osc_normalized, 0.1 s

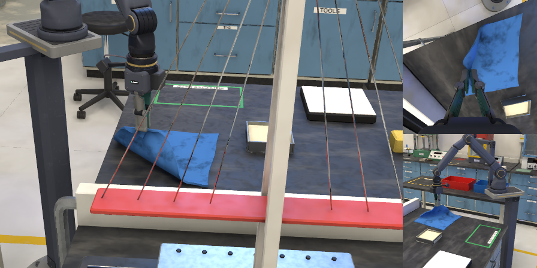R 549 -68 916, 0 0 -100, -45 89 0, 4. Camera 1433 -733 1467, -64 61 -46, 68 74 3

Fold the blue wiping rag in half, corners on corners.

[-0.018, 0.067, 0.034, -0.004, 0.005, 0.109, 1.00]
